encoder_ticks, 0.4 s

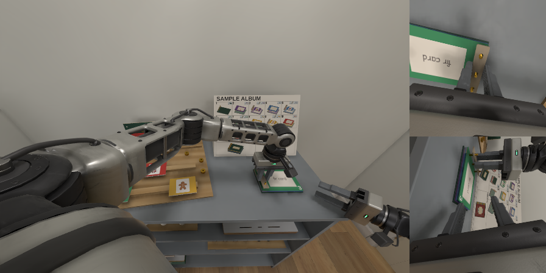R joints 73 25 -125 39 27 70 132, 567 -103 67, 11 98 -19, -17 20 96, 50. L joints 74 17 -88 68 77 -83 91, 520 76 41, 0 0 -100, -63 78 0, 21. Torso joints 467. Base. Camera 108 53 504, 63 49 -60, 62 -79 0
2875,2327,631,2487,2352,2845,3555,50,2894,2239,1050,2825,2923,1109,3082,21,467,0,0,2048

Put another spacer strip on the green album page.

2875,2327,631,2487,2352,2845,3556,50,2890,2235,1049,2817,2920,1113,3078,17,467,0,0,2048
